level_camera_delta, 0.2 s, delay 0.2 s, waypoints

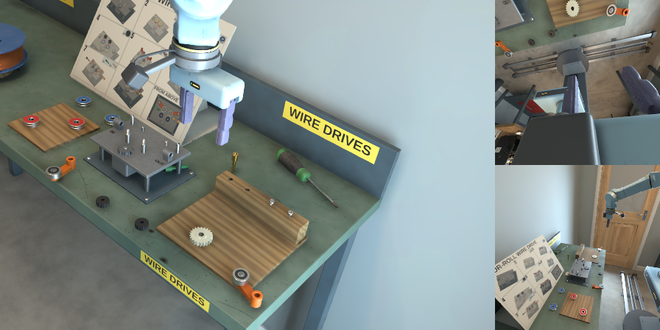R -28 411 671, 0 100 0, 78 0 -63, 60. Base. Camera 707, 8 59 81, 99 -14 0

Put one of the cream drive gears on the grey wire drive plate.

R510561527500500500488
